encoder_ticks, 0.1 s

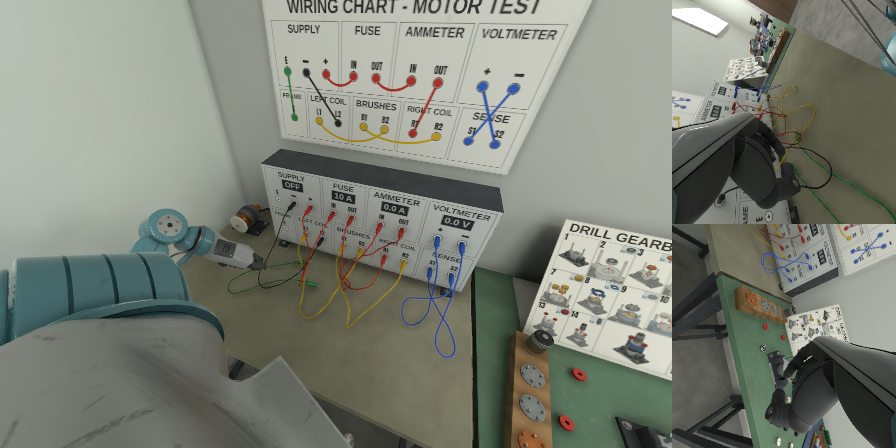R joints -8 30 25 129 52 -83 -51, 376 -371 163, 30 -26 -92, 66 75 0, 11, tips 18 28 106, 17 66 108, 6 43 74. L joints -30 24 60 115 79 -84 -91, 237 518 130, 34 27 -90, -62 78 0, 6, tips 17 -32 106, 18 -63 107, 6 -43 74. Torso joints 407. Base. Head 46 40. Camera 97 61 633, 53 55 -65, 72 -70 0
1955,2384,2332,3520,2643,1105,1462,11,18,28,106,17,66,108,6,43,74,1709,2317,2728,3362,2945,1097,1010,6,17,-32,106,18,-63,107,6,-43,74,407,0,0,2048,2568,2505

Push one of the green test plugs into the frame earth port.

1959,2385,2328,3518,2640,1104,1464,11,18,28,107,17,66,107,6,43,73,1712,2320,2725,3359,2943,1098,1011,6,17,-32,106,17,-63,107,6,-43,74,407,2,1,2048,2568,2506
